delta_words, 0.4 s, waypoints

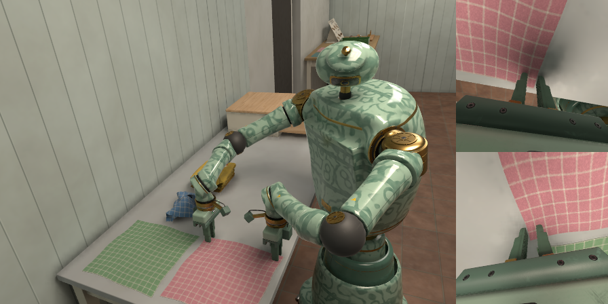R -136 765 934, -2 100 -4, -43 -5 -90, 18. L 81 765 824, -2 100 -3, 45 3 89, 19. Base. Camera 1558, -4 43 90, 100 9 0

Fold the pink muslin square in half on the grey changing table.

R left 4 down 2 near 7 tipaway 0 close 7 L left 3 down 1 near 7 cw 1 tipright 1 close 8 B500500500
